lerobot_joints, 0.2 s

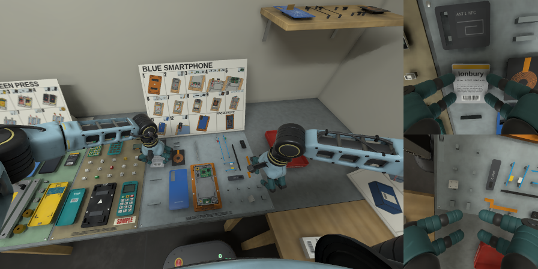R joints 81 78 -102 134 74 -77 48, 332 -264 76, 0 0 -100, 98 17 0, 22, tips 19 -19 109, 19 19 109, -19 18 109, -19 -18 109. L joints 86 29 -115 84 -91 63 -39, 500 136 8, 1 0 -100, -10 -100 0, 46, tips 19 31 115, 19 -31 115, -19 -31 115, -19 31 114. Torso joints 688. Base. Head -8 50. Camera 129 -11 601, 64 -8 -77, -13 -99 0
{"right_j1.pos": 81.0, "right_j2.pos": 78.1, "right_j3.pos": -101.8, "right_j4.pos": 134.2, "right_j5.pos": 73.8, "right_j6.pos": -76.7, "right_j7.pos": 48.3, "right_grip.pos": 19, "right_thumb_x.pos": 18.6, "right_thumb_y.pos": -18.7, "right_thumb_z.pos": 109.2, "right_index_x.pos": 18.6, "right_index_y.pos": 19.1, "right_index_z.pos": 108.7, "right_middle_x.pos": -18.6, "right_middle_y.pos": 18.3, "right_middle_z.pos": 108.7, "right_ring_x.pos": -18.6, "right_ring_y.pos": -18.5, "right_ring_z.pos": 108.9, "left_j1.pos": 86.4, "left_j2.pos": 28.6, "left_j3.pos": -114.8, "left_j4.pos": 83.8, "left_j5.pos": -91.0, "left_j6.pos": 63.2, "left_j7.pos": -39.5, "left_grip.pos": 41, "left_thumb_x.pos": 18.6, "left_thumb_y.pos": 30.7, "left_thumb_z.pos": 114.9, "left_index_x.pos": 18.6, "left_index_y.pos": -31.2, "left_index_z.pos": 114.9, "left_middle_x.pos": -18.6, "left_middle_y.pos": -31.5, "left_middle_z.pos": 115.1, "left_ring_x.pos": -18.6, "left_ring_y.pos": 30.7, "left_ring_z.pos": 114.5, "t1.pos": 688.4, "forward.pos": 0.0, "left.pos": 0.0, "turn_left.pos": 0.0, "pan.pos": -7.5, "tilt.pos": 50.0}

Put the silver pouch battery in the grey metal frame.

{"right_j1.pos": 81.0, "right_j2.pos": 78.0, "right_j3.pos": -101.7, "right_j4.pos": 134.2, "right_j5.pos": 73.8, "right_j6.pos": -76.8, "right_j7.pos": 48.3, "right_grip.pos": 19, "right_thumb_x.pos": 18.6, "right_thumb_y.pos": -18.4, "right_thumb_z.pos": 109.1, "right_index_x.pos": 18.6, "right_index_y.pos": 19.2, "right_index_z.pos": 108.6, "right_middle_x.pos": -18.6, "right_middle_y.pos": 18.3, "right_middle_z.pos": 108.6, "right_ring_x.pos": -18.6, "right_ring_y.pos": -18.5, "right_ring_z.pos": 108.8, "left_j1.pos": 86.2, "left_j2.pos": 28.5, "left_j3.pos": -114.9, "left_j4.pos": 83.6, "left_j5.pos": -91.0, "left_j6.pos": 63.1, "left_j7.pos": -39.5, "left_grip.pos": 34, "left_thumb_x.pos": 18.6, "left_thumb_y.pos": 26.7, "left_thumb_z.pos": 110.9, "left_index_x.pos": 18.6, "left_index_y.pos": -27.2, "left_index_z.pos": 110.9, "left_middle_x.pos": -18.6, "left_middle_y.pos": -26.5, "left_middle_z.pos": 111.1, "left_ring_x.pos": -18.6, "left_ring_y.pos": 26.7, "left_ring_z.pos": 110.5, "t1.pos": 688.2, "forward.pos": 0.1, "left.pos": 0.0, "turn_left.pos": 0.0, "pan.pos": -7.5, "tilt.pos": 49.9}
